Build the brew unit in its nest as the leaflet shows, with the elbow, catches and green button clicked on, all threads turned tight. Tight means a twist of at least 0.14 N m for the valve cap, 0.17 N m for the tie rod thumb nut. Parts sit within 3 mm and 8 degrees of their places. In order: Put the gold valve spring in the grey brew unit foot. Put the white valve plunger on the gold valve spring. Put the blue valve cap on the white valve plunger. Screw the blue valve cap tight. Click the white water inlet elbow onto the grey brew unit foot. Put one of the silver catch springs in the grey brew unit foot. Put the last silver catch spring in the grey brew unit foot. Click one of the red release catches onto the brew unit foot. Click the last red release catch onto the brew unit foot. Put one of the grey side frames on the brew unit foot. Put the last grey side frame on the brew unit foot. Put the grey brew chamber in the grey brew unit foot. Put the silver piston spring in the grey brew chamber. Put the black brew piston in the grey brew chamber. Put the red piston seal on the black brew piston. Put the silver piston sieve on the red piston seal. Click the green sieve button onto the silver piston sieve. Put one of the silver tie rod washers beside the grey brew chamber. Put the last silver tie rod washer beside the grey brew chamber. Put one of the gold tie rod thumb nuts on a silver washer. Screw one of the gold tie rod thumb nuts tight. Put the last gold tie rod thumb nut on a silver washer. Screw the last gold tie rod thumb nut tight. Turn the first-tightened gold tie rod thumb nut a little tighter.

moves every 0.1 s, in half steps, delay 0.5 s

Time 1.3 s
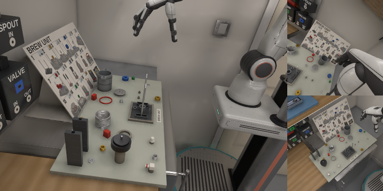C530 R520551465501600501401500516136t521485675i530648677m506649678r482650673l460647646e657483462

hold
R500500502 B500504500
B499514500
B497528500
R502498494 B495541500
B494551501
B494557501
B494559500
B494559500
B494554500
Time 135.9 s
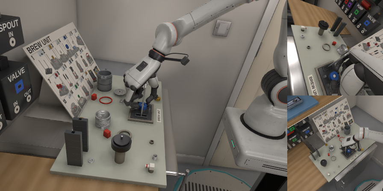C530 R513611417514599508416516447019t517537655i532592657m509563599r486558589l469557579e613484415

Rt506506499
Rt506505499i495496498
Rt508504498i495496497
Rt510503498i494497497
Rt512502498i493497497
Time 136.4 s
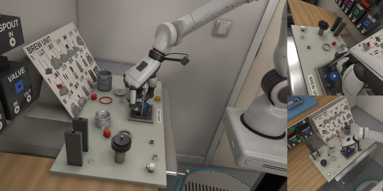C530 R513611417514599508416516447005t508546655i541582657m509563599r486558589l469557579e613484415

Rt513503498i492497497
Rt511504497i492496497
Rt511505497i494495497
Rt511506497i496494497
Rt505506498i498495498
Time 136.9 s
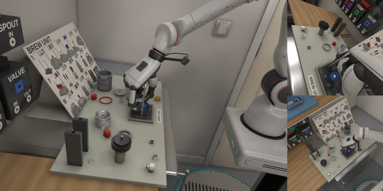C530 R514611417514599508417516447010t513543656i536585657m509563599r486558589l469557579e613484415

Rt503501499i499499499
Rt502497499i499504500
Rt502496499i500505500
hold
hold
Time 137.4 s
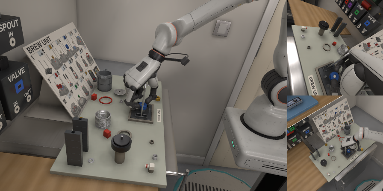C530 R513611417514599508417516447014t522540656i525587657m509563599r486558589l469557579e613484415

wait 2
Rm500500501r500500501l500500501
Rt500501500i499502499m500499505r500500503l501498504
Rt500502500i499503499m500499506l501498504
Rr499500503l501499504
Rr499500503
R502496500
hold
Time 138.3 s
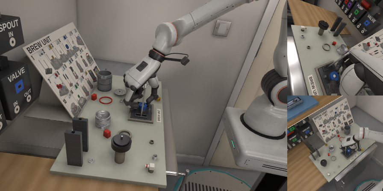C530 R513611417514599508416516447021t524536654i525592657m509563600r486558589l469557580e613484415

R502494500
R502480502
R502458502
R502428500
R502406500
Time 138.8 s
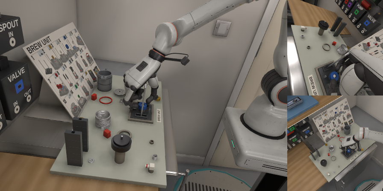C530 R513611417514599508416516447020t524538654i524595656m509562605r486558594l470555584e614484415

R500390500
R502384496500498500500
R505396474498488500500
R507420448496476500500
R510472421494462500500
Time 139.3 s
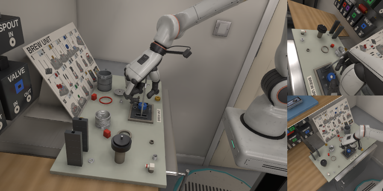C530 R514599417513599508416516448020t524538654i524595656m509562605r486558594l470555584e621483413

R513522403492452500500
R515550395490450500500
R515556395488452501500
R515556395488452501500
R515556395488450501500
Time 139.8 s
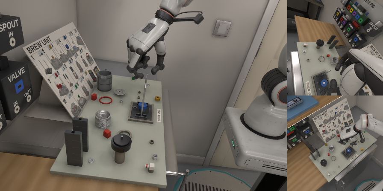C530 R514573409510599509423513437020t524538654i524595656m509562605r486558594l470555584e628481411

R515556395488450501500
R513556399488452499500
R513554401488454497500
R511552407490458496500
R512548419490464498500
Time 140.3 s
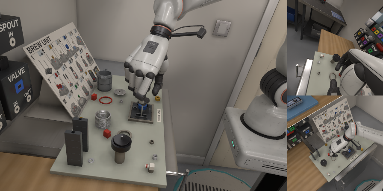C530 R517586381507600505460507409020t524538654i524595656m509562605r486558594l470555584e617483409

R511542435492470498500
R506532460494480498500
R505528480496490498500
R504514494496498500500
hold
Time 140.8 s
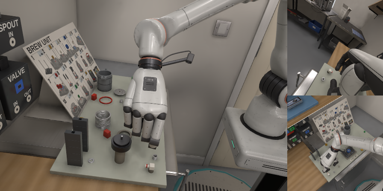C530 R520601354508600500502500400020t524538654i524595656m509562605r486558594l470555584e598490402

R502498502
hold
hold
hold
hold
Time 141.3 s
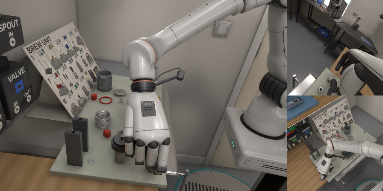C530 R521608345509600498515497401020t524538654i524595656m509562605r486558594l470555584e593494399

hold
hold
R502498504
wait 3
R502518502t500505500i500495500
R502538502500502500500
R502544502i500495500
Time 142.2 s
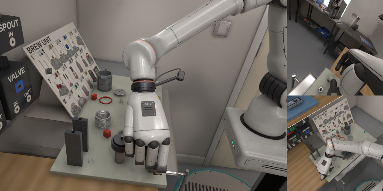C530 R521608346509600498515496401020t524538654i524595656m509562605r486558594l470555584e593494399

R500532500t500502500
R502518502t500498500i500499500
Rt500499499i500498499m500500499r500500499l500500499
Rt500501500i500499500m499500500r500499500l500500501
Rt500501500i500499500l501500500
Rt500504499i500497499m500500498r500500498l501501498
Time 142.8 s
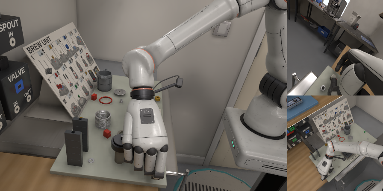C530 R521616346509600498514497401013t524542654i525591656m509562605r486558594l470555584e589496398

Rt500501500i500500501m500500501r501500500l501500500
Rt500502500i500498500m500500501r500500501l500500501
Rt500503501i500496501r500500501
Rt500504501i501495500
Ri501495500
Rt500503500i501494500
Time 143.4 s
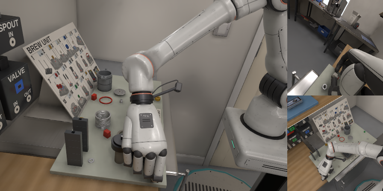C530 R521617346509600498514496401009t524544654i525589657m509562604r486557593l470555584e589496398

Rt500499500i500495500
Rt500498500i500494500
Rt500501499i500498498l500500499
Rt501506497i501497497m500500497r500500497l500501497
Rt501509496i501495496m500500495r500500496l501501496
R502494502r500500496
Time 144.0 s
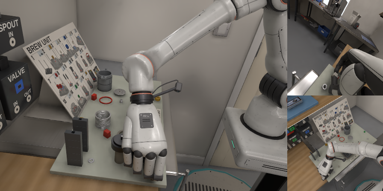C530 R521617346509600498514496401002t524548655i526582657m509562605r486557594l470555585e589496398

R502476502t501507498i501494498m500500495r500500496l501501496
R502452502m500500496r500500496
R502420502m500500496r500501496l501501497
R500396506i501493497m500500496r500501496l500501497
R495386526500502500500m500500496r500501496l500501497
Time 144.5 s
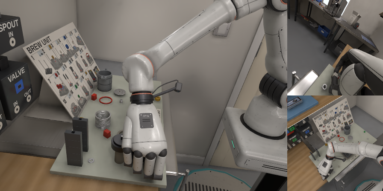C530 R521617346509600498514496401000t524549653i526580656m509562601r486557591l470556582e589496398

R491394553500504500500m500500496r500501496l500501497
R484420585500506498500m500501496r499501496l500501497
R479450609500506498500
R474468621500506498500m500502498r499502498l500501498
R474476625502508498500
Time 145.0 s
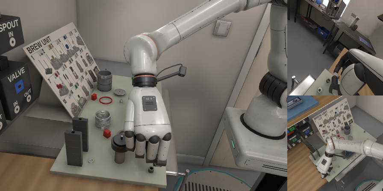C530 R521598347508600497514496401000t524550654i526580657m509562595r486558585l470558576e598490401

R476480627502508498500
R476480627502508498500
R474480627504508498500
R476486625504506498500
R479518611502506498500
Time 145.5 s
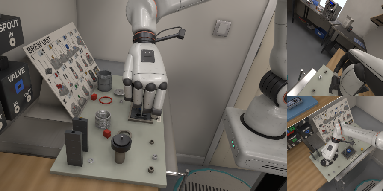C530 R515582372507600496508495400001t524550654i526580657m509563590r486560580l469560573e602488410

R481554595502506498500
R489590561
R497610524
R502606504
R502586500
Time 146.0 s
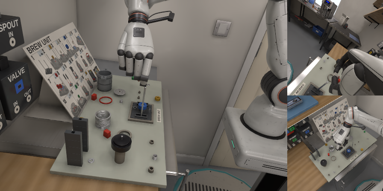C530 R509577406508600495500495400001t524550654i526580657m509564590r485560580l469560572e596492420

R502562500
R502540502
R502518502
hold
R502498500
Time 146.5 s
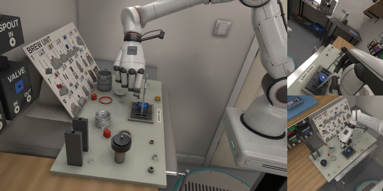C530 R507602417509599496498496400001t524550654i526580657m509564590r485560580l469560572e586499425

hold
hold
hold
hold
hold
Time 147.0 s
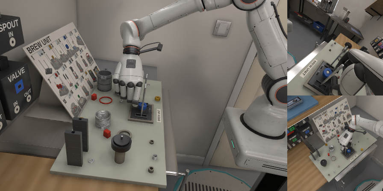C530 R507610417509600496498496400001t524550654i526580657m509564590r485560580l469560572e584500426

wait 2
R502500498
hold
R502498500
hold
R502498502500502502500
R502500502500506500500
R504502504500508500500
R502506502500506500500
R502508502
R502508500
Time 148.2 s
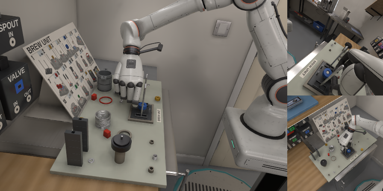C530 R506610416508600496498496400001t524550654i526580657m509564590r485560580l469560572e585500425

R502506500
R502504500
hold
hold
R502504500
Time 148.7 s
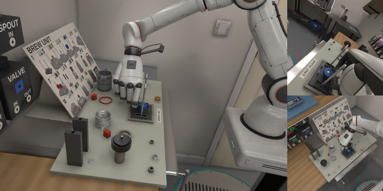C530 R507612417508600496494496400001t524550654i526580657m509564590r485560580l469560572e585500426

R502508500
hold
hold
hold
Rt501503499i500497498
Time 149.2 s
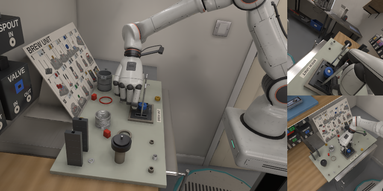C530 R507613417508600496494496400001t524550654i526580657m509564590r485560580l469560572e584500426

Rt501500500i500499500
Rt500499500i500501500
Rt500498500i500502500
Rt500498500i500502500
Rt500497500i500503500
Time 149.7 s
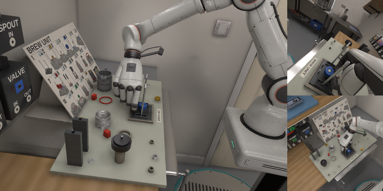C530 R507614417508600496494496400001t524549654i526580657m509564590r485560580l469560572e584500426

Rt500496500i499506500m500499506r500500504l501497503
Rt500498500m500498510r500498505l500498504
Rt501500500m500498511r501496506l501497508
Rm500500508r500498508l500499505
R502494502500504500500t500501500m500499505
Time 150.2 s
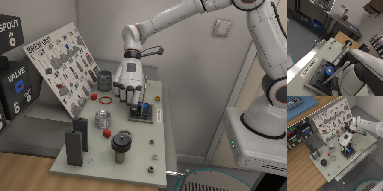C530 R507614417508600496494496400006t524546654i526583657m509564590r485560580l469560572e584500426

R504486502500512496500m500500503r500501505l501500502
R504482502500512496500m500500502r500500503l501500502
R504488502500506498500m500501502r500500503l501500502
R502494500l500500503
R502496500
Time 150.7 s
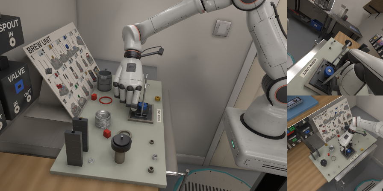C530 R507614417508600496493496400009t525545654i525588657m509562603r486557590l469556580e584500426

hold
Rl501499501
hold
Rt500505500i501494499
hold
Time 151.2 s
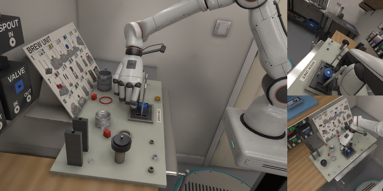C530 R507611417510599495487496401009t524545654i525588657m509562605r486557594l469556584e586499426

hold
Rt500502500i500495500
Rt500502500
Ri500496500
Rt500499500i500499500
Rt501508496i502491495m500500498r500500498l500501498
Rt503518491i504482489m500499495r500500496l501500496
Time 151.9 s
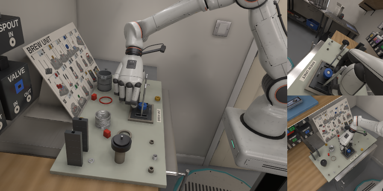C530 R507611417510599495487496401001t524550654i526583656m509562605r486557594l470555585e586499426

Rt504527485i506475483r500500496l501501496
Rm500500495r500500496l501501496
Ri506475484m500500495r500500496l501501496
Rr500500496
Rm500500496r500501496l500501497
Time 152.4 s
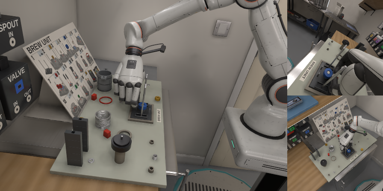C530 R507611417510599495487496401000t524551654i526580657m509562604r486557593l470556584e586499426

Rm500500496r500501496l500501497
hold
Rm500500496r500501496l500501497
hold
Rm500501497r499501497l500501498
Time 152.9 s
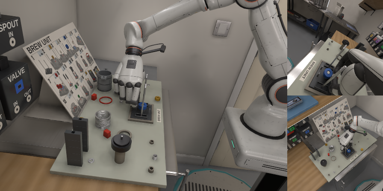C530 R507611417510599495487496401000t524551655i526580657m509561596r486557586l470557577e586499426

R502502500m500502498r499502498l500501499
R502504500
R502508500
R502512500
R504514500
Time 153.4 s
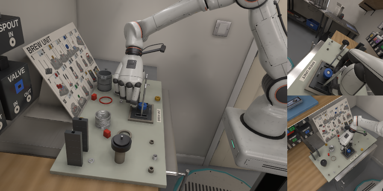C530 R507611417510599495487497401000t524551655i526580657m510562591r486558581l469559573e586499426

R504518500
R504520502
R504524502
hold
hold
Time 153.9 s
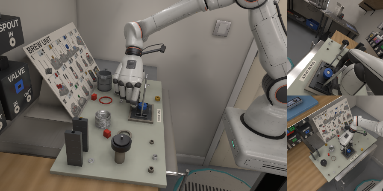C530 R507611417510599495487496401000t524551654i526580657m510563589r486560580l469560572e586499426

R502512500
hold
hold
R502506500
R502506502
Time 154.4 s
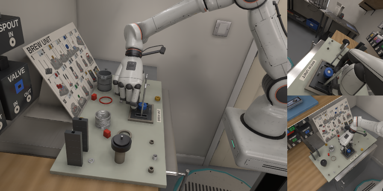C530 R507613417510599495487496401000t524551654i526580657m510563589r486560580l469560572e585500426

R502506500
R502508500
hold
hold
R504498500
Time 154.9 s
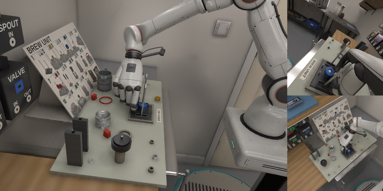C530 R507615417510599495487496401000t524552653i526579656m510563589r486560580l469560572e585500426

R504488500
R502480500
R502476500
hold
hold
R502498500
